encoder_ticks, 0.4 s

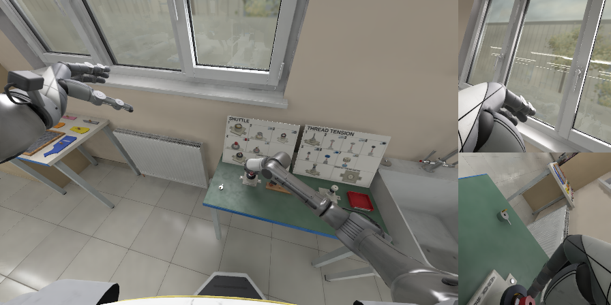R joints 30 28 -43 92 47 -50 -40, 658 -91 854, 35 -3 -94, 20 98 4, 9, tips 15 30 135, 17 62 136, 7 48 72, -11 45 65. L joints -57 105 83 144 -140 60 -44, 496 307 1394, 77 -44 -47, -63 -66 -41, 104, tips 9 10 133, 25 -112 135, 6 -113 135, -11 -113 131. Torso joints 857. Base. Camera 135 6 1556, 69 4 -72, 5 -100 0
2384,2365,1555,3097,2579,1476,1596,9,15,30,135,17,62,136,7,48,72,-11,45,65,1395,3246,2997,3689,455,2731,1548,104,9,10,133,25,-112,135,6,-113,135,-11,-113,131,857,0,0,2048

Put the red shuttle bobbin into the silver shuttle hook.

2382,2362,1552,3088,2579,1484,1590,0,16,37,133,19,56,135,7,48,72,-11,45,64,1395,3246,2997,3689,455,2731,1548,104,9,10,133,25,-112,135,6,-113,135,-11,-113,131,857,0,0,2048
